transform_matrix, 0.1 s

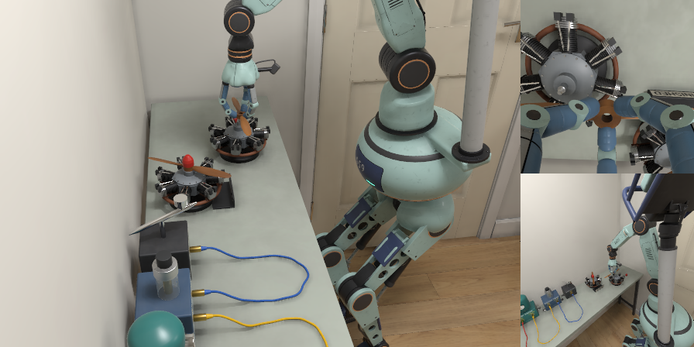R 382 -102 959, 0 1 -100, 62 79 1, 18, tips 0 -17 145, 15 7 145, -17 9 146. Base. Camera 762 1075 1618, -28 -77 -57, -94 35 0
matrix: -0.785 0.619 0.002 0.382 0.619 0.785 0.009 -0.102 0.004 0.009 -1.000 0.959; gripper: 0.018; thumb: 0.000 -0.017 0.145; index: 0.015 0.007 0.145; middle: -0.017 0.009 0.146
base: 0.000 0.000 0.000

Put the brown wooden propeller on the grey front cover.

matrix: -0.785 0.619 -0.002 0.375 0.619 0.785 -0.001 -0.148 0.001 -0.002 -1.000 0.952; gripper: 0.004; thumb: 0.000 -0.007 0.140; index: 0.001 0.001 0.138; middle: -0.001 0.000 0.137
